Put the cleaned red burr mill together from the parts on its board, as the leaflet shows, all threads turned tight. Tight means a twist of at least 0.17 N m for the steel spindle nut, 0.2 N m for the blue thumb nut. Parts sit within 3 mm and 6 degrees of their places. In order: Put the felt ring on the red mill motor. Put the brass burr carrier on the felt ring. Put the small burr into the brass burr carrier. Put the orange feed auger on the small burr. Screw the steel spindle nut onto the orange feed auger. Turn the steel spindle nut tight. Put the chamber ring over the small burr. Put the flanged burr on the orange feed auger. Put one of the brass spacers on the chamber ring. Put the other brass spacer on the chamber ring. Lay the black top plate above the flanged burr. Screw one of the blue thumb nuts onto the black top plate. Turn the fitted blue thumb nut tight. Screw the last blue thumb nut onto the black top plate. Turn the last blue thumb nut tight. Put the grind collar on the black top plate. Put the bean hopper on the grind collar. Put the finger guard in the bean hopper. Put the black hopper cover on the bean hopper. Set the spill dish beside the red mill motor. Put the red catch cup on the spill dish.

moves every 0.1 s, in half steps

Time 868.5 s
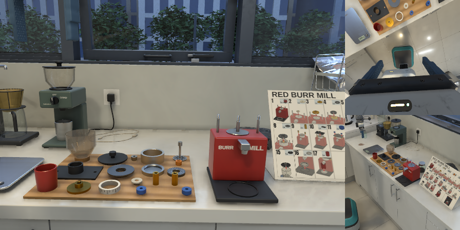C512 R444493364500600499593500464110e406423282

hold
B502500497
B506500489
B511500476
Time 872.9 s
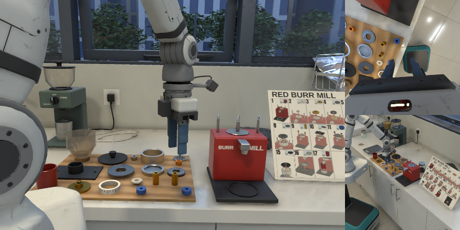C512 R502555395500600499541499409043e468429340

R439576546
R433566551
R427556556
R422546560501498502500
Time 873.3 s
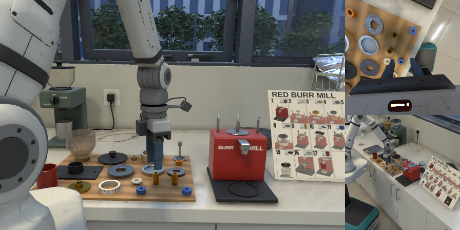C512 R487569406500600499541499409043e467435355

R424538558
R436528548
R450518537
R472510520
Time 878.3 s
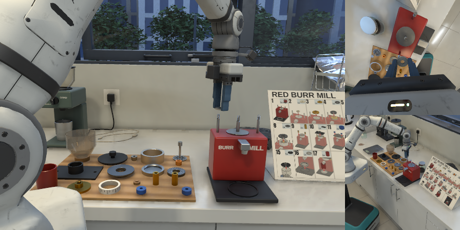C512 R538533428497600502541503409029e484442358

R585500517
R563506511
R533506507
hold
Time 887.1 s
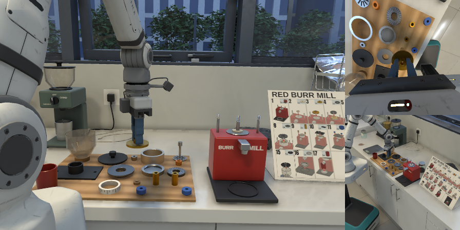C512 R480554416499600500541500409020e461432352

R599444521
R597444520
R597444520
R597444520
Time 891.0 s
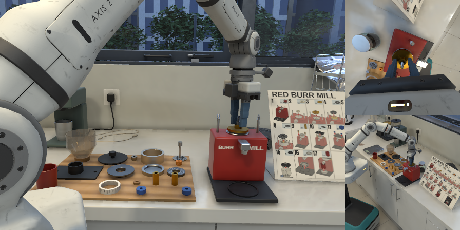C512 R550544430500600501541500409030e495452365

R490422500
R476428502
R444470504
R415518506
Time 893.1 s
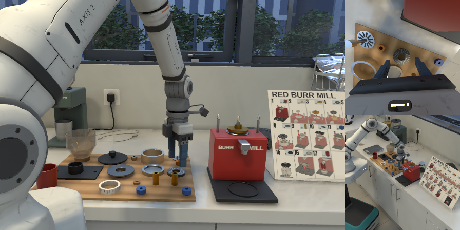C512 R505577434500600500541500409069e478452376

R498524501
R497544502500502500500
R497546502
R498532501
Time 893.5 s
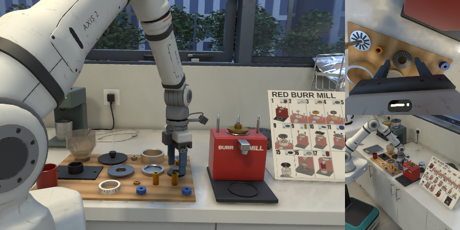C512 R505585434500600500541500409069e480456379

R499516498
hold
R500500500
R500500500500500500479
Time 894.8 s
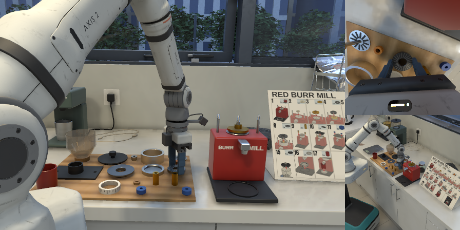C512 R505583434500600500541500409053e480456379

R500460500
R500474500
hold
hold
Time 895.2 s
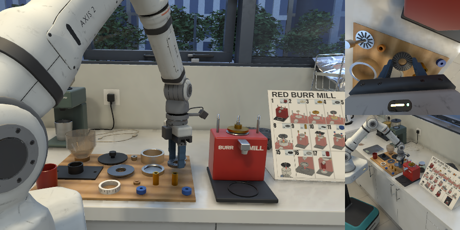C512 R505579434500600500541500409053e479453377

R507472499
R516442498
R523416497
R526404497
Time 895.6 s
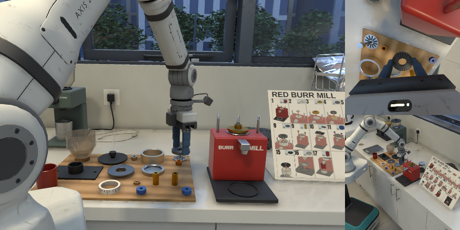C512 R509566434500600500541500409053e478448372

R529398498
R529396498
R529396498
R530398496
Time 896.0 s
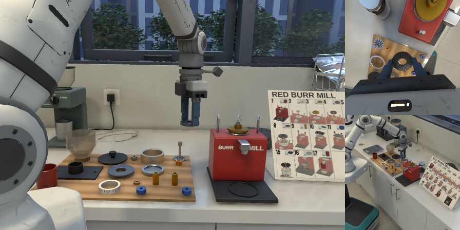C512 R515543433500600500541500409053e476441363

R540402496
R553412496
R573444495
R592478493
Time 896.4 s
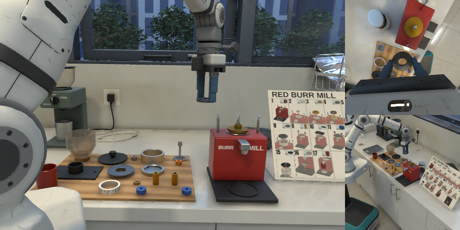C512 R528528432500600500541500409053e479440359

R601508491
R596524492
R579528493502498499500
R557524495
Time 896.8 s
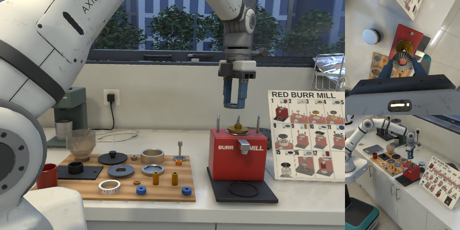C512 R547533430499600500541500409053e490447362

R529514498
hold
hold
R499498498
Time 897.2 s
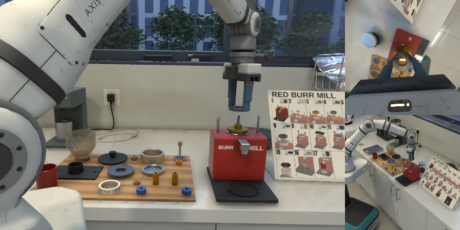C512 R550534430500600500541500409053e492449363

hold
hold
R501518502
R504538502
R503548500
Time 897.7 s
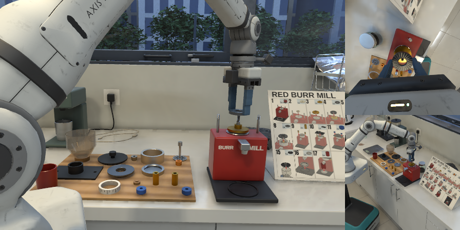C512 R550538430500600500541500409053e493450364

R500542500
R499532498
R500524500
R500518500
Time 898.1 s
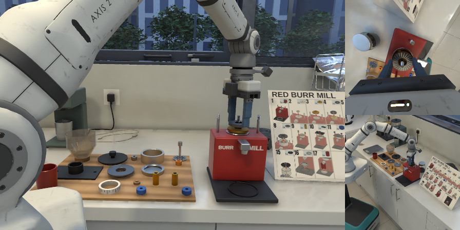C512 R550546430500600500541500409053e495452365

R500514500
R499508498
hold
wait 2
R500502500500500500513
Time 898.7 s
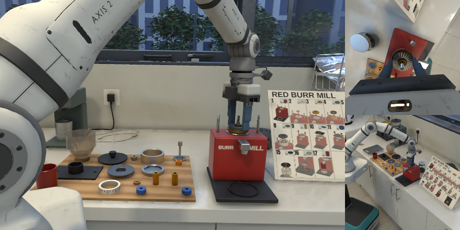C512 R550548430500600500541500409053e495453366

hold
hold
hold
hold
hold
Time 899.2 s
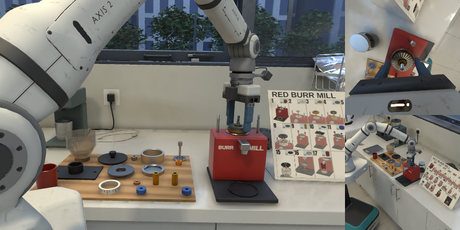C512 R550548430500600500541500409066e495453366

hold
hold
R500472500
R498446501500500500467
R494428502
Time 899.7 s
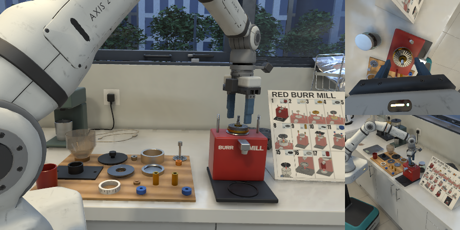C512 R550541431500600500541500409065e494451365

R482428507500498500500
R453450522500492500500
R425478537500486500500
R411500545500484500500
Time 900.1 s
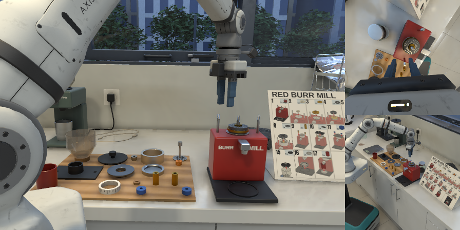C512 R538532436500600501548500412033e488447364

R410516544500484500500
R416536539498482501500
R425552537500482500500
R438570531500482500500
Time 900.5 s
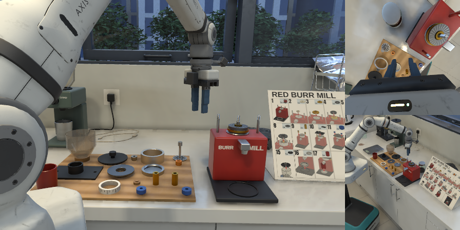C512 R521541445501600500559500419033e481447369

R449584523500484500500
R459590520501484502500
R465594517501484502500
R467594516500484500500
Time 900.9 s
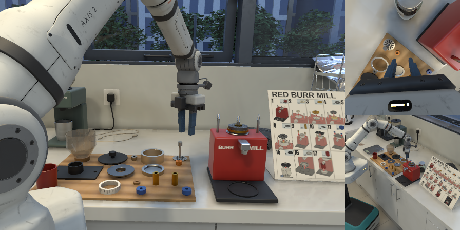C512 R512561449500600500568500427033e479453377

R468590515500484500500
R473574511500488500500
R481554508500492500500
R488528504
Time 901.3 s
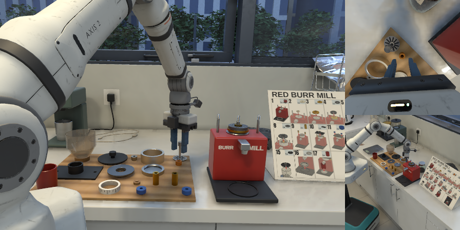C512 R507576452500600499574500433033e479460384

hold
hold
hold
R503516500500498500500
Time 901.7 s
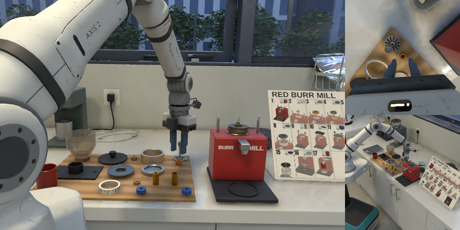C512 R507576452500600500574500433033e479461384

R504534499
R503542500
R500538500
R500530500
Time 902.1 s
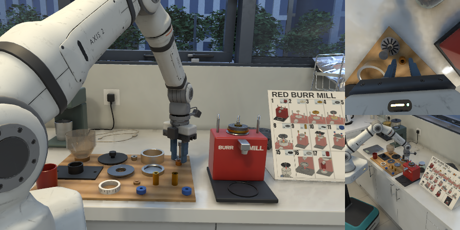C512 R508584452500600500575500434033e480465387

R500520500
R500510500
hold
hold
R499500498502500499477
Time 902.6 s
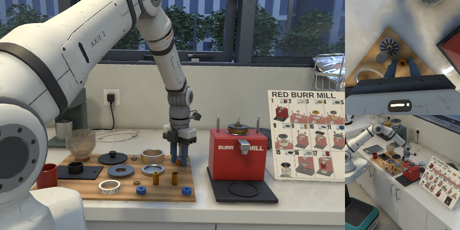C512 R508587452500600500575500434033e481467388

hold
R500498500
hold
hold
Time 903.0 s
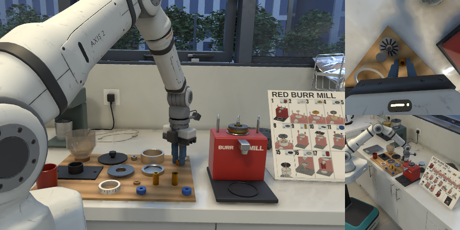C512 R507587452501600500575500434020e481466388

hold
R500494500
R500484500
R500470500
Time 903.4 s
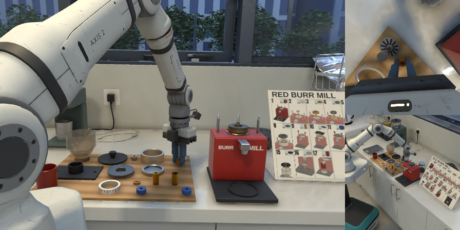C512 R508585452501600500575500434019e480465387

R500462500
R500468500
R500484500
hold
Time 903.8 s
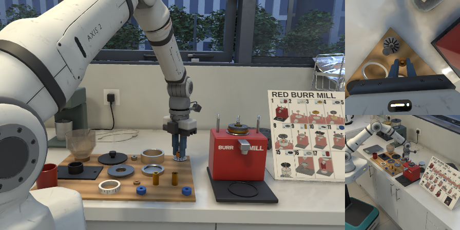C512 R508579452501600500575500434019e479462385

hold
R509472495498506501500
R520440489498510501500
R527412486500514500500
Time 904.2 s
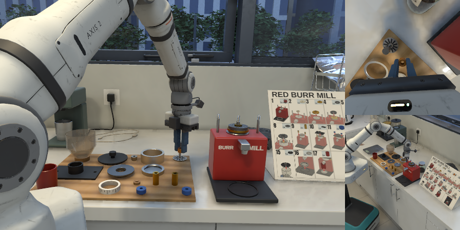C512 R510573451500600500572500431019e480459383

R530400483500516500500
R533394484500518500500
R536394481500518500500
R542396479500516500500
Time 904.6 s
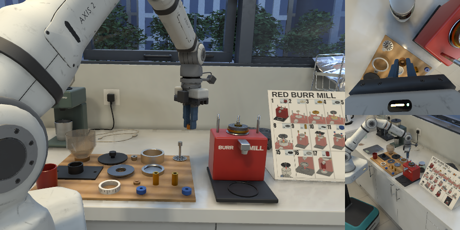C512 R517550447500600500563500422019e480450373

R551406474498516501500
R568426466498518501500
R584448458500520500500
R595472452500520500500
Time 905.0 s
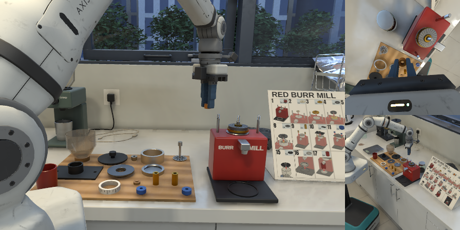C512 R531534440500600500551500414019e484446366

R597490451500518500500
R582504458499514498500
R560508470499510498500
R532504485
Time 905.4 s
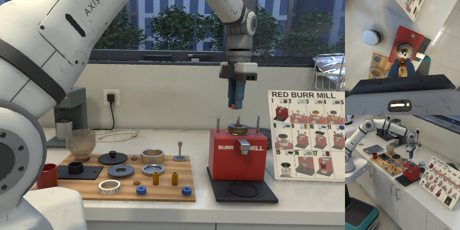C512 R548533431500600500542500409019e492449363

R511502494
hold
hold
R498522501
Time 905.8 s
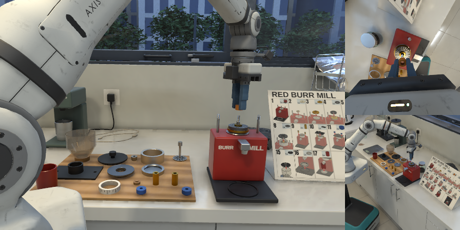C512 R550534430500600500541500409019e492449363

R500542503
R501544502
R500532500
R499524498
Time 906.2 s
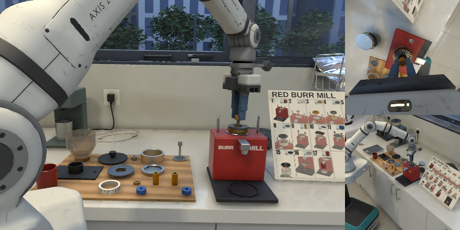C512 R550542430500600500541500409019e494451365

R500520500
R500512500
hold
hold
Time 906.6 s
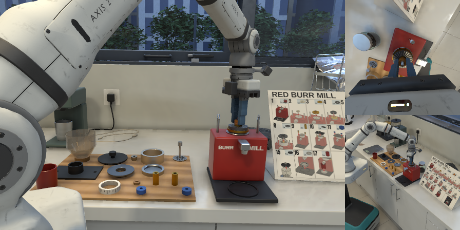C512 R550545430500600500541500409019e494452365

R500500500500500500511
hold
hold
hold
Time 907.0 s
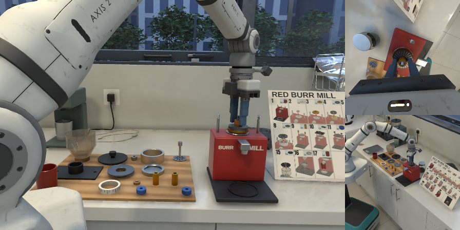C512 R550545430500600500541500409030e494452365

hold
hold
R500470500
R497444500500500500504
R488438502502494499500
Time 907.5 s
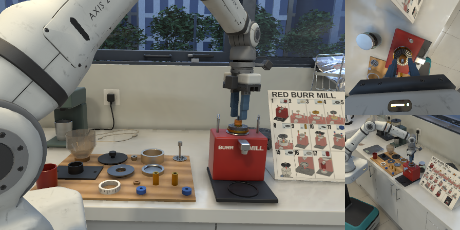C512 R550539430500600500541500409030e493450364

R478452507500486500500
R463470514500476500500
R451488519500468500500
R447496520500464500500
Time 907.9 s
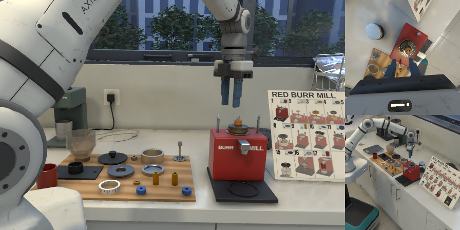C512 R542532433500600500556500417034e488446363

R447500520500462500500
R448504518500462500500
R448506516500462500500
R450512517500464500500
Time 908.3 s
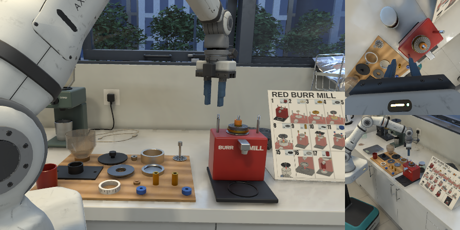C512 R531533437500600500577500437034e483445364

R451516519500464500500
R452520517498464501500
R454522516500462500500
R456526515500462500500
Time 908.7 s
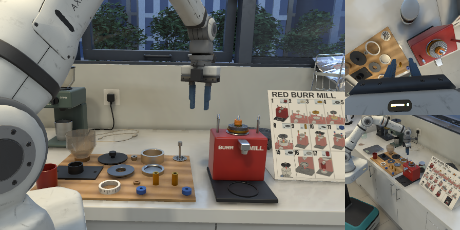C512 R521537441500600500592500460034e479444366

R457528514500464500500
R458534515500464500500
R460538514500464500500
R460540514500464500500
